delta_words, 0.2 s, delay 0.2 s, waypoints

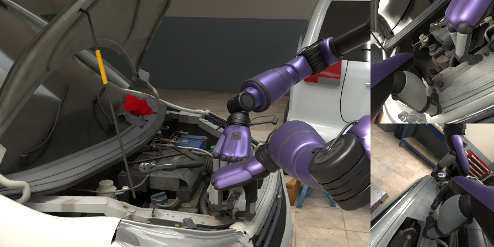R 203 717 1615, -1 100 -7, -24 -7 -97, 12, tips 29 54 195, 30 109 198, 11 76 130, -17 70 115, -37 68 104. L 150 716 1409, -7 100 2, 96 7 -28, 13, tips 30 -54 196, 30 -109 198, 11 -76 130, -17 -70 115, -37 -69 104. Camera 726, 0 27 96, 100 -1 0

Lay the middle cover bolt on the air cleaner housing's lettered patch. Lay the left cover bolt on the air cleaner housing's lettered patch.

R right 0 tipleft 1 close 8t500505500i501492500m500501500r500500500l501500500 L right 2 away 1 tipaway 0 close 8t500496500i501508500m499500500r500500500l501500500
